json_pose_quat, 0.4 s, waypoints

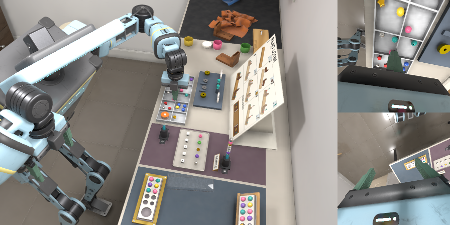R 326 -236 336, 0 0 -100, 0 100 0, 110. L 395 391 31, 0 0 -100, 97 23 1, 0. Base. Camera 790 -550 1031, -28 62 -73, 91 42 0
{"right": {"position": [0.326, -0.236, 0.336], "rotation": [0.000, 0.000, 1.000, 0.000], "gripper": 0.110}, "left": {"position": [0.395, 0.391, 0.031], "rotation": [0.001, 0.619, 0.785, 0.003], "gripper": 0.000}, "base": [0.000, 0.000, 0.000]}

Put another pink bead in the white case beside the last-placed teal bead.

{"right": {"position": [0.326, -0.236, 0.337]}, "left": {"position": [0.368, 0.385, 0.030]}}
